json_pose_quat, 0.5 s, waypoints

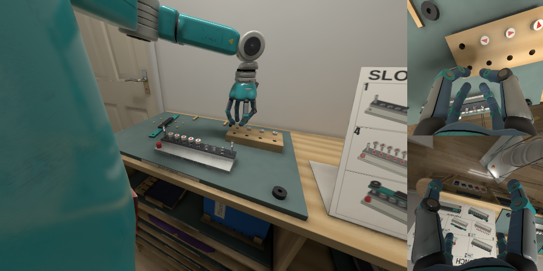R 384 -167 318, 0 0 -100, 0 100 0, 126, tips 0 -73 123, 72 0 123, 0 72 123, -72 0 123. L 482 364 96, -1 0 -100, 86 -51 0, 25, tips 0 19 123, 20 0 124, 0 -20 124, -19 0 123. Base. Head 55 28. Camera 129 75 272, 51 72 -47, 82 -57 0
{"right": {"position": [0.384, -0.167, 0.318], "rotation": [0.001, -0.001, -1.000, -0.002], "gripper": 0.126, "thumb": [0.000, -0.073, 0.123], "index": [0.072, 0.000, 0.123], "middle": [0.000, 0.072, 0.123], "ring": [-0.072, 0.000, 0.123]}, "left": {"position": [0.482, 0.364, 0.096], "rotation": [0.000, -0.868, -0.497, 0.003], "gripper": 0.025, "thumb": [0.000, 0.019, 0.123], "index": [0.020, 0.000, 0.124], "middle": [0.000, -0.020, 0.124], "ring": [-0.019, 0.000, 0.123]}, "base": [0.000, 0.000, 0.000], "head": [0.960, 0.488]}

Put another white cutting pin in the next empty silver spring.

{"right": {"position": [0.384, -0.168, 0.317], "rotation": [0.002, 0.000, -1.000, -0.001]}, "left": {"position": [0.543, 0.361, 0.081], "rotation": [0.003, -0.886, -0.463, 0.002], "thumb": [0.000, 0.018, 0.123], "index": [0.019, 0.000, 0.124]}, "head": [0.958, 0.488]}
